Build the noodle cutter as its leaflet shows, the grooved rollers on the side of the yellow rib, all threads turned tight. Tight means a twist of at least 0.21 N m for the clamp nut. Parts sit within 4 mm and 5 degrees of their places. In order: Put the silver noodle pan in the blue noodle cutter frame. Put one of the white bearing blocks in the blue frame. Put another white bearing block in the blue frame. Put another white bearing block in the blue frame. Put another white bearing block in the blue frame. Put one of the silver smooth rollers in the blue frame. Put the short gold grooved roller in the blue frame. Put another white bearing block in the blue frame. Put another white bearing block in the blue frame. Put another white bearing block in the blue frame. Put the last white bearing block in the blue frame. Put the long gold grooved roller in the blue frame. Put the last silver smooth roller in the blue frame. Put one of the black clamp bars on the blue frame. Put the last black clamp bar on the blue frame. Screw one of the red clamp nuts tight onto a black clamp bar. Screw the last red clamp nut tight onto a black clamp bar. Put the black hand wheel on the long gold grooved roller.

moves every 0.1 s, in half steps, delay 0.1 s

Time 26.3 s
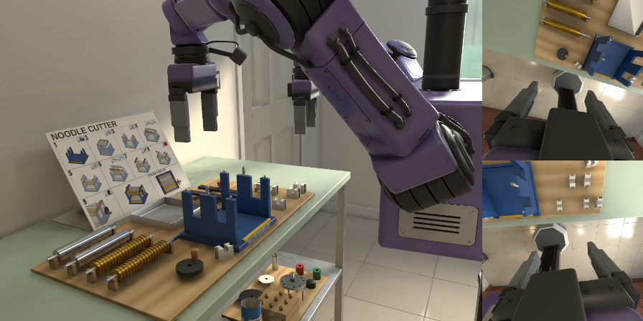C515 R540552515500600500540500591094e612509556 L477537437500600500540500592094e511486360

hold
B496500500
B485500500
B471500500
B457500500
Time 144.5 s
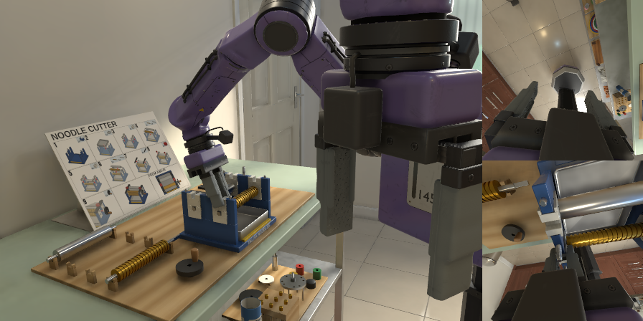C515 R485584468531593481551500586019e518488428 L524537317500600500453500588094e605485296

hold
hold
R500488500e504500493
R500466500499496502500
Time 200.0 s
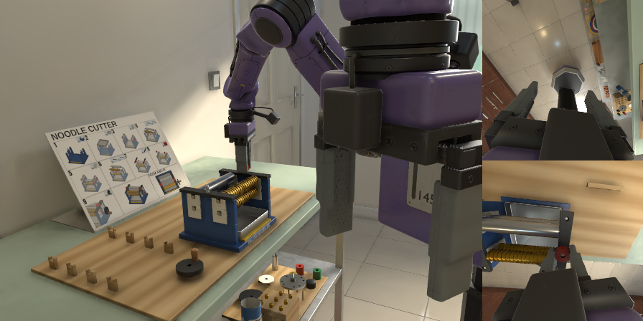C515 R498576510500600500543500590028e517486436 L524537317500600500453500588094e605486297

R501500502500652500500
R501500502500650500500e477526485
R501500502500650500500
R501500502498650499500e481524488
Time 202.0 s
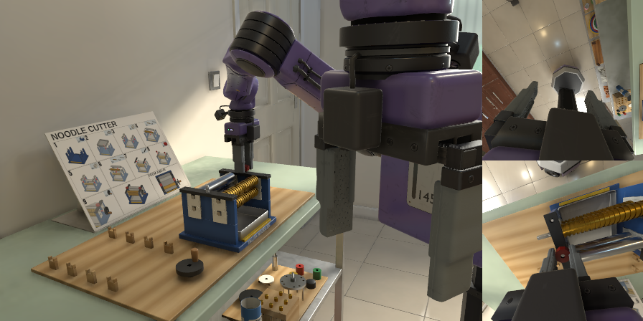C515 R497577510500600500440500420027e508497430 L524537317500600500453500588094e605486296

R499500502500500500500
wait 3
R501500502498454499511
R501500502498408499500e502492507
R503500503500372500500
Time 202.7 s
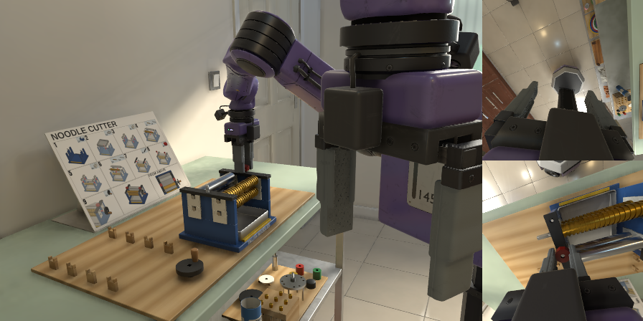C515 R497577510500600500449500414038e508497430 L524537317500600500453500588094e605486296

R502500501500356500500e505492504
R502500501500352500500
R501500498500350500500e507490504
R500500500500350500500
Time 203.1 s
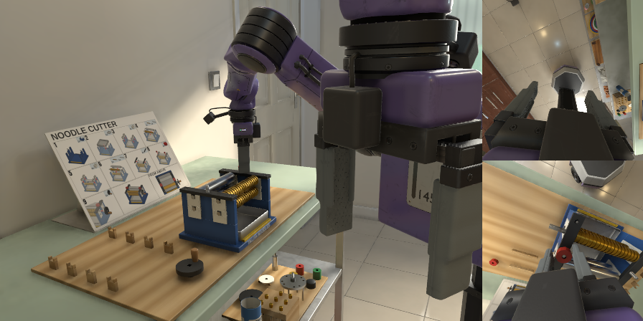C515 R498577510500600500522500402038e509495431 L524537317500600500453500588094e605486296

R500500500500350500500e509488505
R500500500500348500500e509486507
R500498500500348500500
R500498500500348500500e512484510
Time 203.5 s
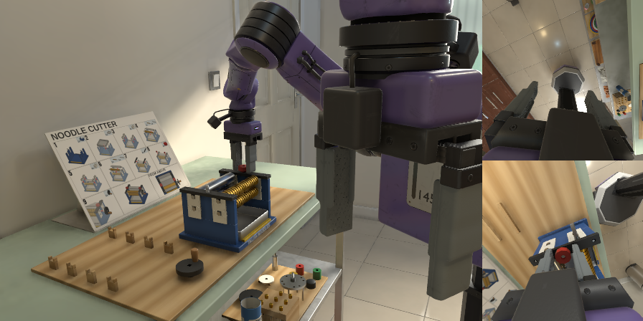C515 R498577510500600500586500449038e511493432 L524537317500600500453500588094e605485296

R500498500500350500500
R500500500500350500500e514484510
R500500500500350500500e514482510
R500500500500350500500
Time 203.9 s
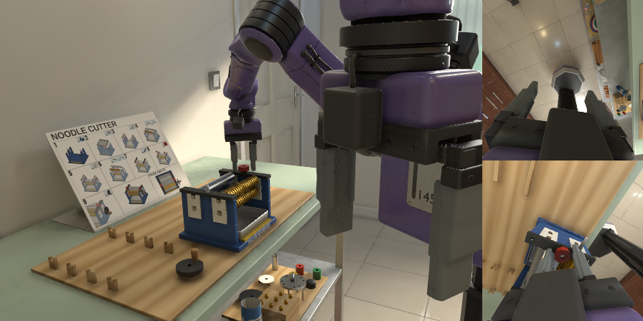C515 R498576510500600500596500528038e513490434 L524537317500600500453500588094e605486296

R500500500500350500500e517478513
R500498500500350500500
R502498501500348500500e520478516
R500498500500348500500
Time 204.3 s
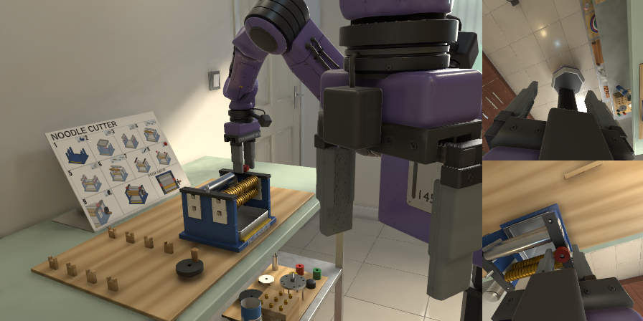C515 R498576510500600500545500589038e516486436 L524537317500600500453500588094e605486296

R500500500500348500500e524476519
R500500500500350500500
R500500500500350500500e529472523
R500500500500350500500
